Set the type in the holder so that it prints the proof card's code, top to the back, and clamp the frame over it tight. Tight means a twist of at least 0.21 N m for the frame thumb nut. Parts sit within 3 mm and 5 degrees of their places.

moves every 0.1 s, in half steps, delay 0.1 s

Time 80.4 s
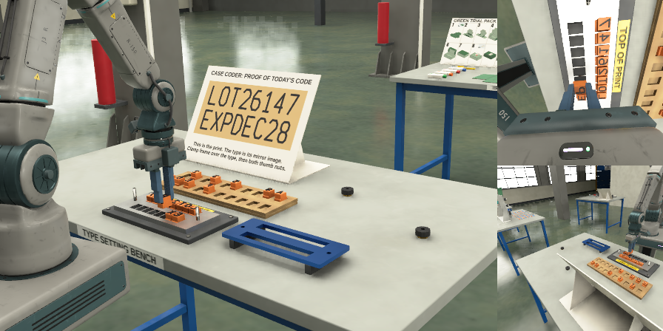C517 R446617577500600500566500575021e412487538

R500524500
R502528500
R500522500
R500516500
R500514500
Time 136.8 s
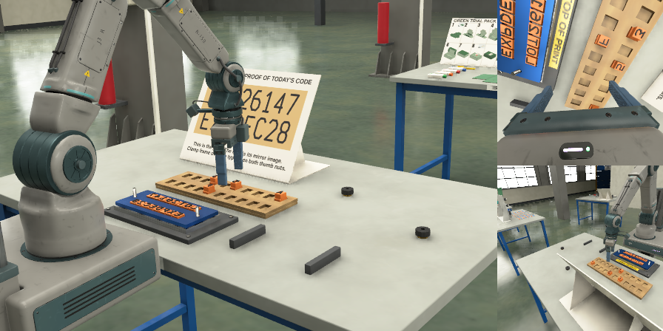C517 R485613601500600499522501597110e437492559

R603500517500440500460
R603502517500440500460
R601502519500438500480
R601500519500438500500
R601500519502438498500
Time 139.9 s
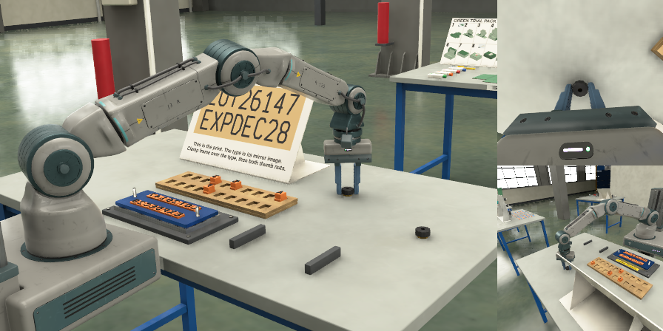C517 R553630615500600500400500508029e488544564

R498500500500500500490
R498500500500500500490
hold
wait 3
R500488498500484500500
R500474498500468500500
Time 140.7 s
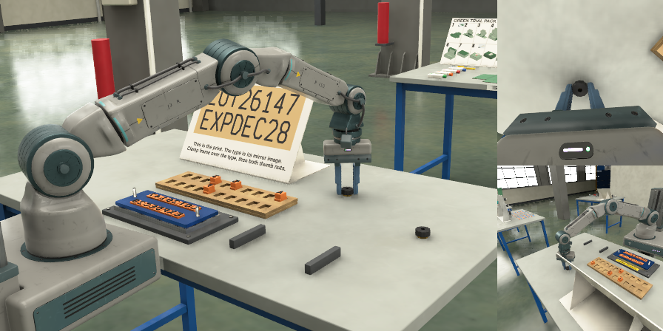C517 R553630615500600500400500508029e487543564

R498452500500454500500
R494432500500444500500
R476418497500440500500
R454414494500440500500
R426432492500438500500
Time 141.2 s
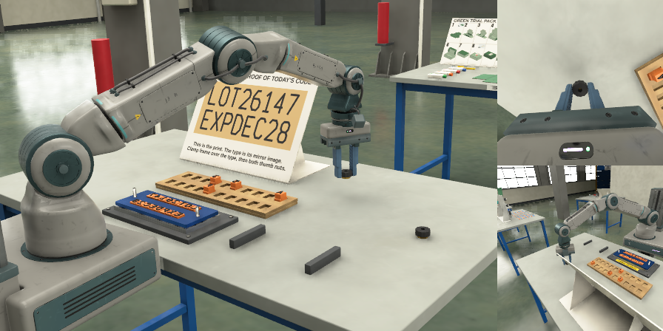C517 R549614614500600500408500460029e484530559

R408456493500438502500
R398480491498440502500
R394492489500440502500
R394498489500438502500
R394498489500438502500
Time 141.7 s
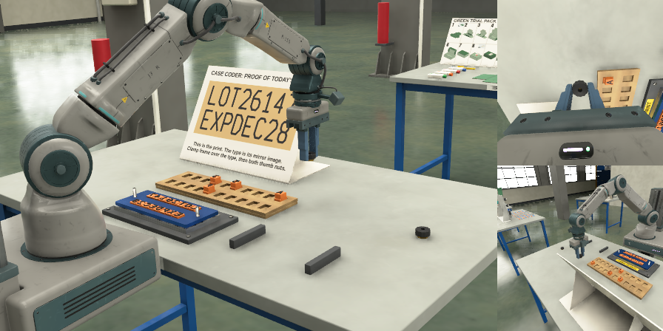C517 R526606612500600500440500420029e474513552

R394500491500440500500
R394500491500440500500
R392498492500440502500
R392498492500438502500
R394498491500438502500
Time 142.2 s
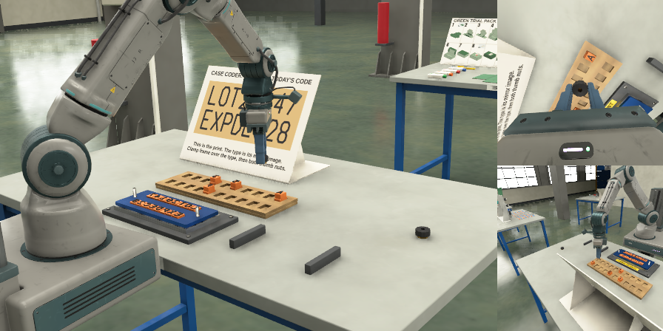C517 R495606610500600500499500400029e461499544

R394498489500440500500
R392500492500440500500
R392500492500438502500
R392498492500438502500
R394498491500440502500e474484491
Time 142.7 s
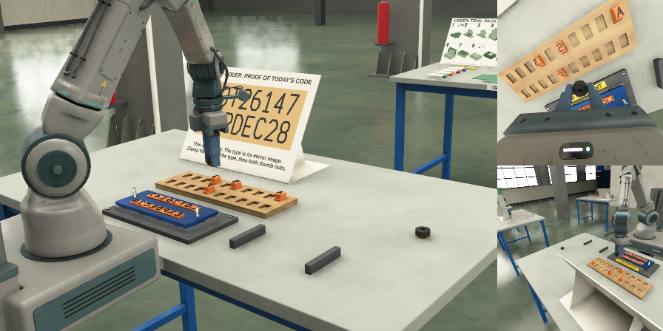C517 R469606608501600500549500413029e453493541

R392498490500440500500e476486493
R394500491500440500500e474488497
R394500491500438502500
R398500491500438502500
R414502493500440502500
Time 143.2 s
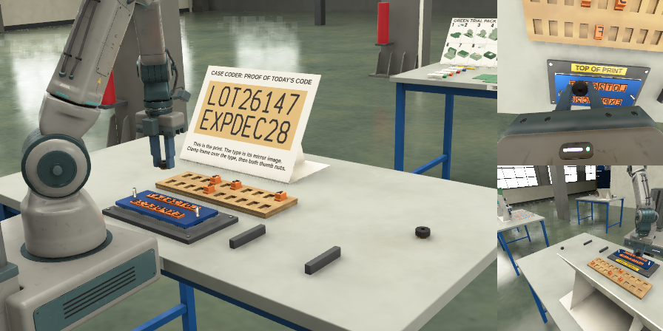C517 R438606605501600500591499458029e445489540

R430504494500442502500
R454504496500448502500
R472504497500460500500
R488504500500478500500
R496502500
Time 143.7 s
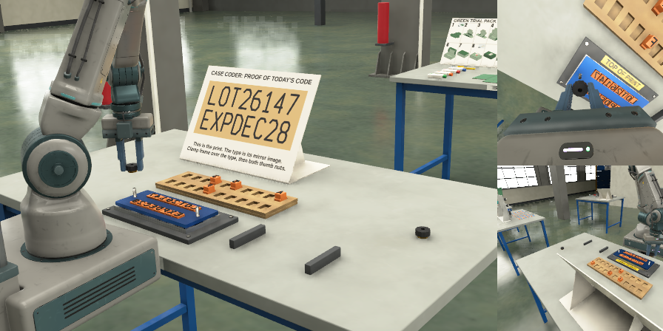C517 R424607604500600500600500501029e445489542

hold
hold
hold
hold
R504512502
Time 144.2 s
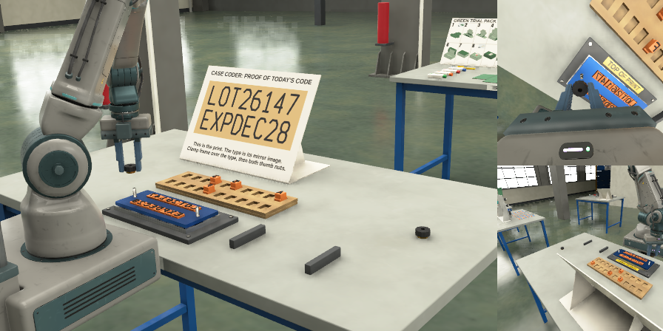C517 R424608604500600500600500504029e446490543

R508526502
R506534502
R502534500
R500528500
R500522500
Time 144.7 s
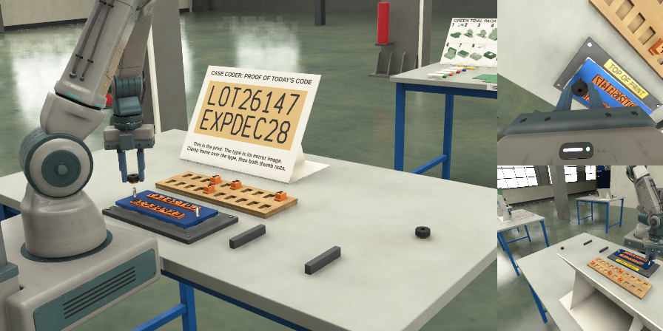C517 R425615604500600500600500504029e449493547

R500520498
R500520498
R500514500
hold
hold
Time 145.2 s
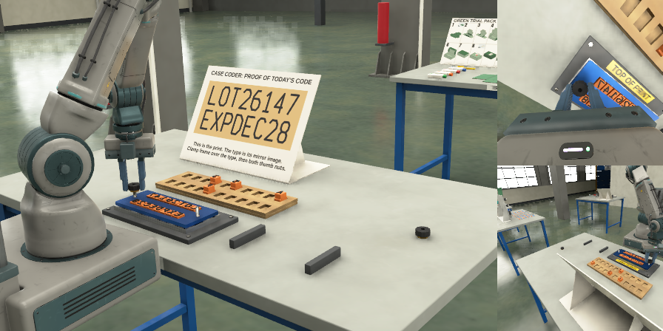C517 R425619604500600500600500504029e450495552

hold
R500506500
R500514500
R500516500
R500510500
R502506500
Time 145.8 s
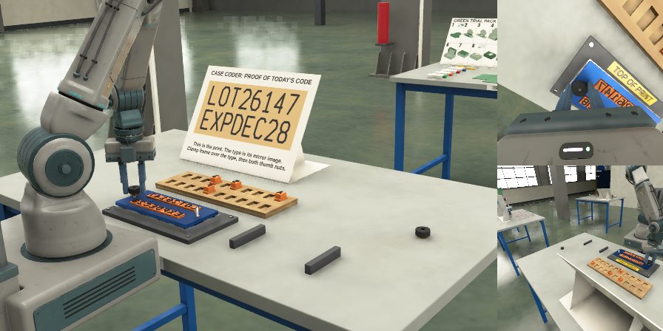C517 R425622604500600500600500504029e451496554

hold
hold
R500502500500516500500
R500502500500536500500
R500502500500568500500
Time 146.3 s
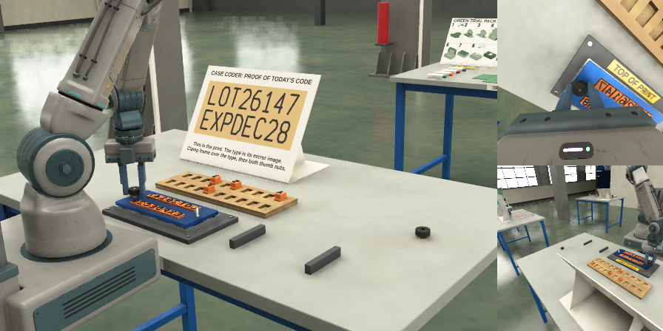C517 R425622604500600500600500491029e449495554

R502502500500596500500
R502502500500610498500
R502502500500614498500
R504502500498614500500
R504502500498614500500
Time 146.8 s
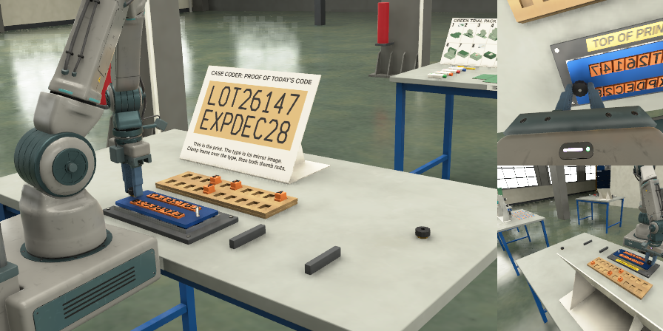C517 R424622604500600500559500419029e440492555

R504502498498614498500
R504502498498614498500
R506502498498614500500
R506502498498616500500
R506502496498616500500
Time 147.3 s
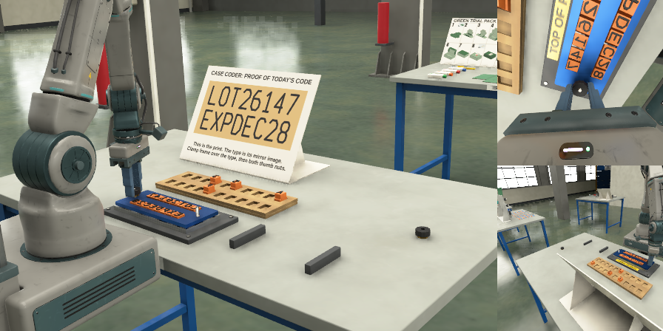C517 R424622604500600501460501408029e431490557

R506502496498614500500
R504502496498614500500
R506500494498614500500
R504500494498614502500
R504500494498614502500
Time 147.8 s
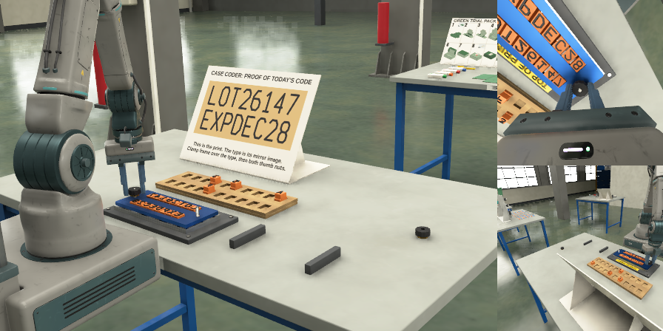C517 R424622605500600501400500499029e421489558

R504500494498614502500
R502500494498614502500
R502500496500614502500
R502500496500614502500
R502500496500614502500
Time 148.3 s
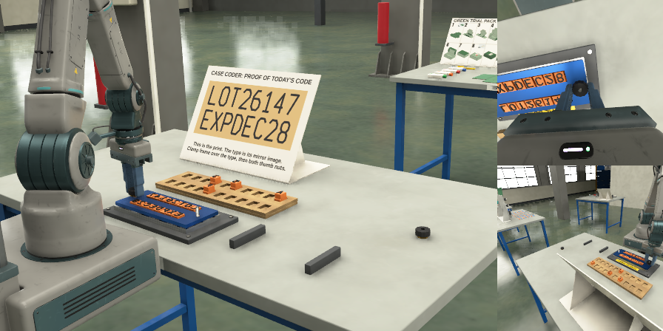C517 R425622604500600500440500580029e415489560

R502500496502614502500
R502498498502614500500
R502498498502614500500
R502498498502614500500
R502498500502614500500
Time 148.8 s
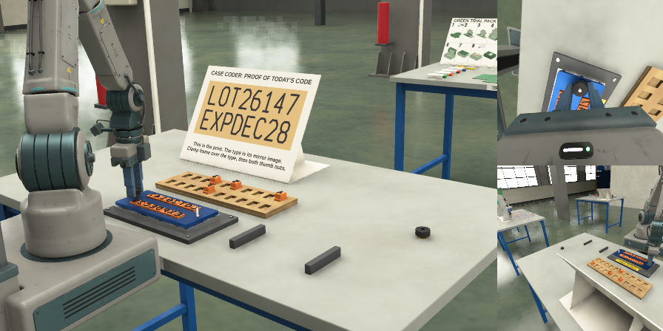C517 R425622604500600499538501592029e408489561

R502498500502614500500
R502498502502614500500
R504498502502614498500
R504496502504612498500
R504496502504612498500
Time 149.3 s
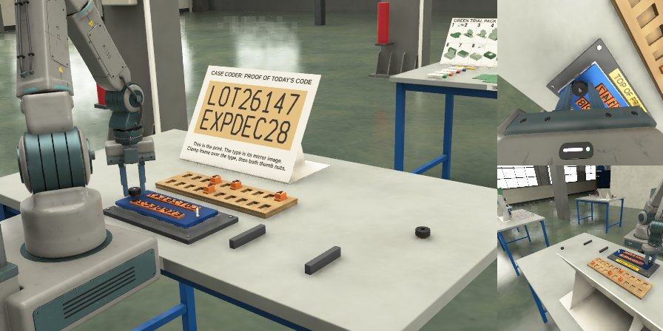C517 R424622604499600499600501503029e398491563

R506496502502606498500e450512508
R506496504502568498500
R506496504502526498500
hold
hold
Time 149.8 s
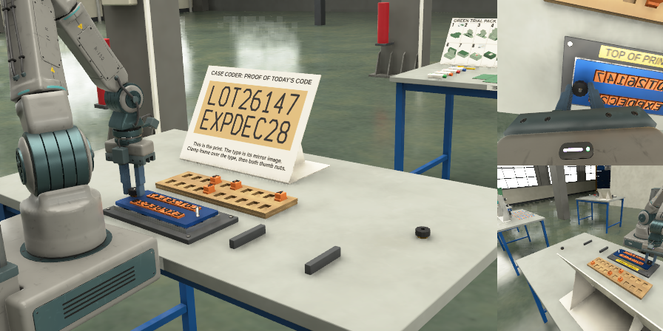C517 R424623604499600499589501454029e392493565

R506496502502500498514
R506496502502500498508
R504496502
hold
R500500500500476500500
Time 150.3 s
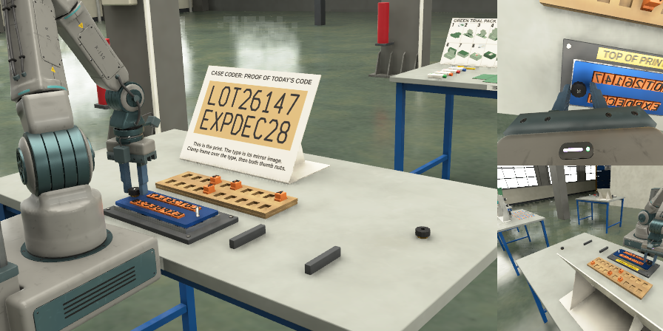C517 R425622604500600500588500453037e392492564

R500502498498434500500
R500502498498404498500
R500500500500394498500
R500500500500394500500
R500500498498394500500
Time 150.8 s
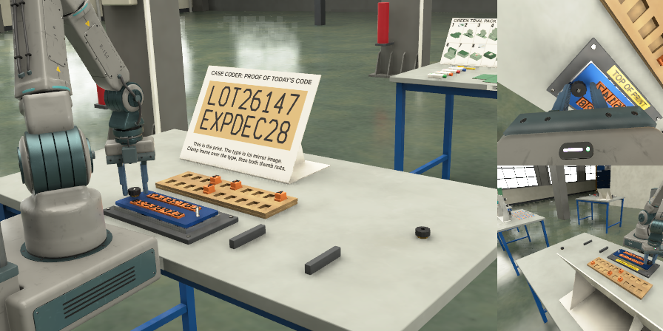C517 R425622604500600500595500532037e399490563

R500500500498394500500
R500500500498394500500
R500500500500394500500
R500500500500394500500
R500500498498394500500
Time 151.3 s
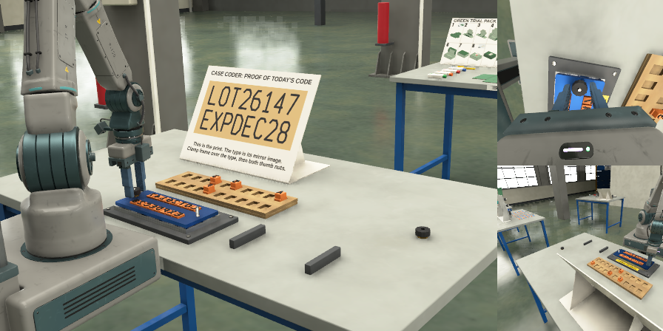C517 R425622604500600501526499597037e408489561

R500500500498394500500
R500500500498394500500
R500500500500394500500
R498500500500394502500
R500500498498394500500
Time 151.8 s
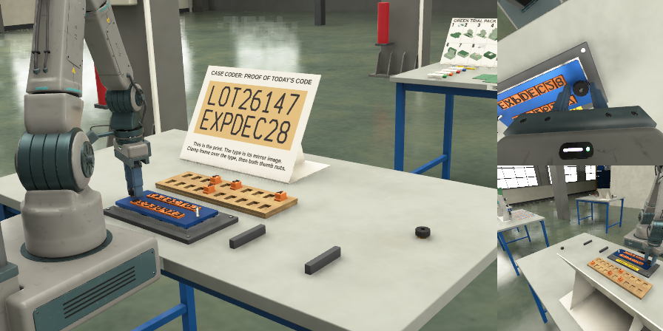C517 R425622604500600500441500581037e413489560

R500500498498394500500
R500500500500394500500
R500500500500394500500
R500500500500394500500
R500500500500394500500
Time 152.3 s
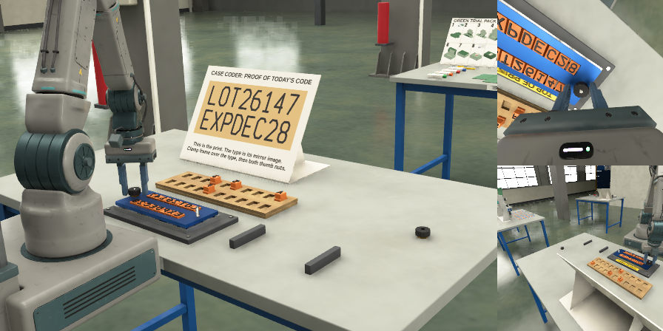C517 R425622604500600500400500496037e420489559

R500500500500394500500
R500500500500394500500
R500500500500394500500e520502497
R500500500500394500500
R498500498500394500500
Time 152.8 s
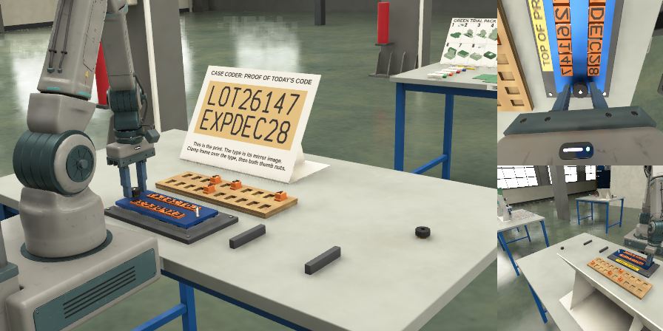C517 R425622604500600500448500414037e427489558

R500500498500394500500
R500500500500394500500
R500500500500418500500
R500500500500460500500
hold
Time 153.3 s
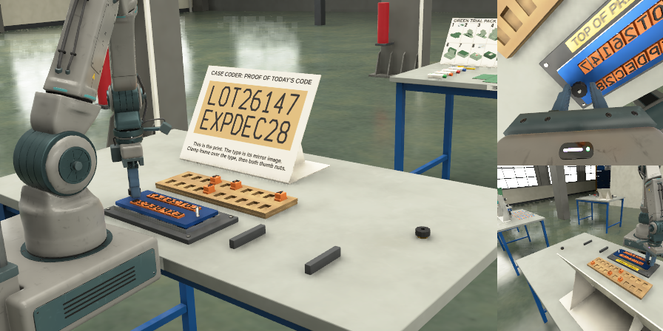C517 R425622604500600500531500405037e434490557

hold
hold
R500500500500500500463
hold
hold
hold
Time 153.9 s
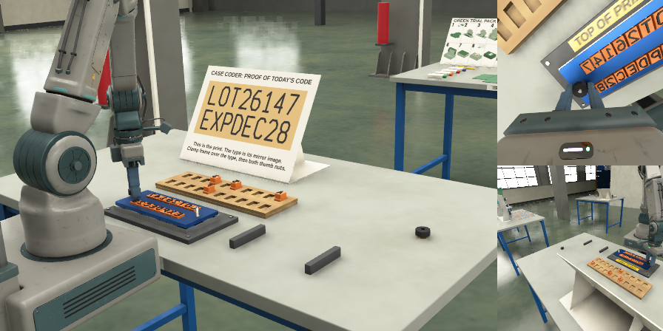C517 R425622604500600500533500405028e434491557

R502500498500524500500
R502500498500566500500
R502500498500596500500
R502500498500606500500
R502500498500608500500
